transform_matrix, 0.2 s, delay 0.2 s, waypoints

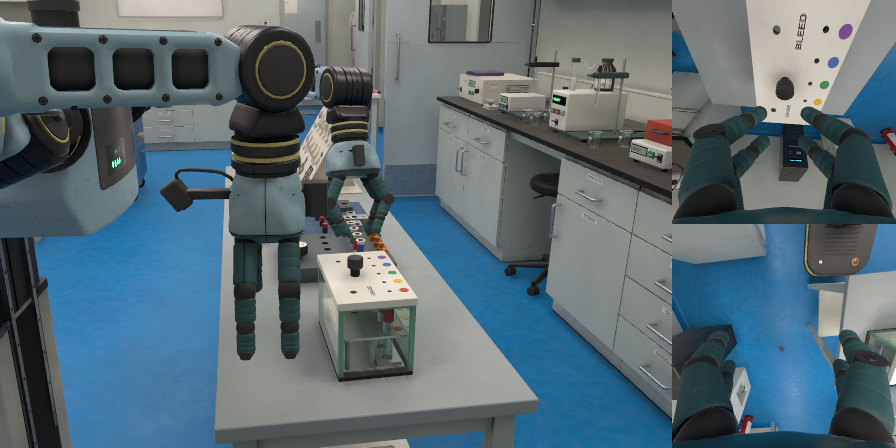R 350 -384 278, 0 0 -100, 0 100 0, 112, tips 19 -66 131, 19 66 131, -19 66 131, -19 -66 131. L 471 13 222, 6 -34 -94, 98 20 -1, 34, tips 18 25 131, 19 -26 131, -19 -25 131, -19 25 131. Base. Camera 375 -918 540, 6 95 -32, 100 -7 0
right matrix: -1.000 0.000 -0.002 0.350 0.000 1.000 0.003 -0.384 0.002 0.003 -1.000 0.278; gripper: 0.112; thumb: 0.019 -0.066 0.131; index: 0.019 0.066 0.131; middle: -0.019 0.066 0.131; ring: -0.019 -0.066 0.131
left matrix: -0.189 0.980 0.062 0.471 0.920 0.199 -0.338 0.013 -0.344 -0.007 -0.939 0.222; gripper: 0.034; thumb: 0.018 0.025 0.131; index: 0.019 -0.026 0.131; middle: -0.019 -0.025 0.131; ring: -0.019 0.025 0.131
base: 0.000 0.000 0.000

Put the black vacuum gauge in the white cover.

right matrix: -1.000 0.000 -0.001 0.349 0.000 1.000 0.001 -0.383 0.001 0.001 -1.000 0.279
left matrix: -0.493 0.868 0.052 0.463 0.823 0.485 -0.296 0.063 -0.282 -0.103 -0.954 0.248; index: 0.019 -0.025 0.131; middle: -0.019 -0.023 0.130
base: 0.000 -0.001 0.000
